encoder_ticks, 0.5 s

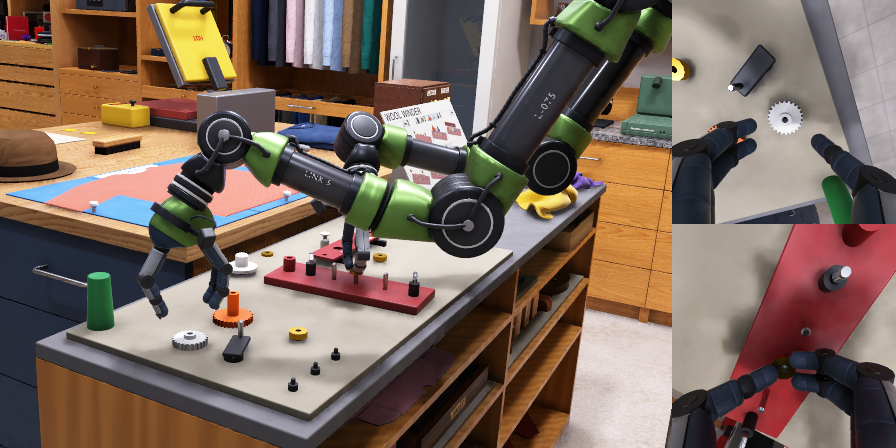R joints -37 24 78 45 -98 98, 459 173 49, -3 7 -100, 59 -80 -8, 11, tips 0 -14 129, 12 14 131, -12 14 131. L joints 27 21 90 -20 -80 -148, 558 499 75, -3 -5 -100, 48 87 -6, 56, tips 0 37 146, 12 -36 146, -12 -36 146. Torso joints 653. Base. Camera -113 1282 480, 47 -84 -27, -87 -50 5
1628,2326,2939,2558,933,3168,11,0,-14,129,12,14,131,-12,14,131,2353,2283,3074,1820,1142,370,56,0,37,146,12,-36,146,-12,-36,146,653,0,0,2048

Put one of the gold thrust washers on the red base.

1628,2323,2909,2555,957,3145,13,0,-16,129,12,16,131,-12,16,131,2353,2283,3074,1820,1142,370,57,0,38,146,12,-36,146,-12,-36,146,653,0,0,2048
